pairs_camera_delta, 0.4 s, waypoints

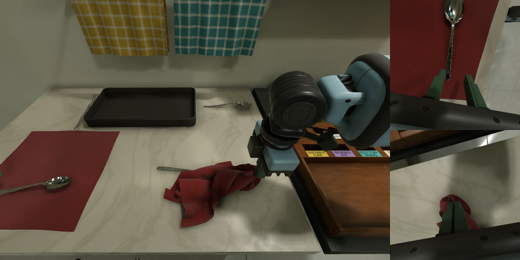R 160 102 408, 2 71 70, -1 70 -71, 2. L -479 115 378, 20 84 50, 1 51 -86, 36. Base. Head 0 45. Camera 1208, 0 -71 -71

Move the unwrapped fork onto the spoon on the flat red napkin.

R: position x=+0 y=+0 z=+0 grip=-1 | L: position x=+0 y=-11 z=-11 rotation rx=-0.3 ry=+0.1 rz=-0.1 | base forward=+0 left=+0 turn_left=+0.0
